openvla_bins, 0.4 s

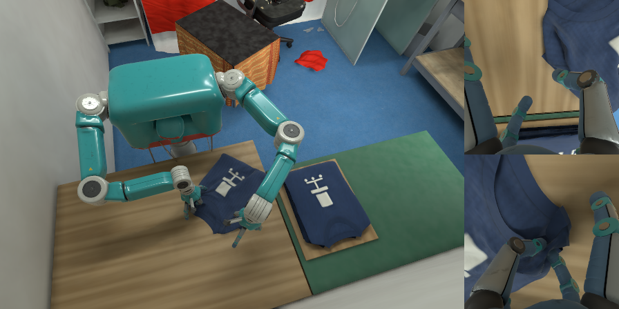R -154 211 1134, 17 59 79, -86 -30 40, 0, tips 0 -1 120, 75 0 122, 0 13 120, -76 0 121. L 53 259 988, -12 44 89, -86 -49 13, 40, tips 0 27 123, 96 0 109, 0 -27 123, -96 0 109. Base. Camera 1132, 0 -50 -86

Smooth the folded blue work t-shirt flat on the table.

123 130 131 124 132 125 0 128 128 128 128 128 128 128 128 128 128 128 128 128 128 128 128 128 128 81 128 128 128 128 128 128 128 128 128 128 128 128 128 128 128
